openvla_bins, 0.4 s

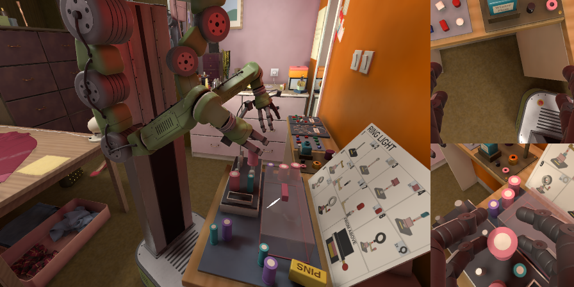R 133 4 650, 65 39 65, 55 36 -76, 29, tips 18 -23 147, 18 23 146, -18 24 147, -18 -24 147. L 271 -98 952, 41 88 25, -46 44 -77, 126, tips 18 74 147, 18 -74 147, -18 -74 147, -18 74 147. Base. Camera 495, -3 -89 -45

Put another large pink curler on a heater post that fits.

129 136 137 127 117 123 60 128 128 128 128 128 128 128 127 128 128 129 128 128 128 128 128 128 128 255 128 128 128 128 128 128 128 128 128 128 128 128 128 128 128
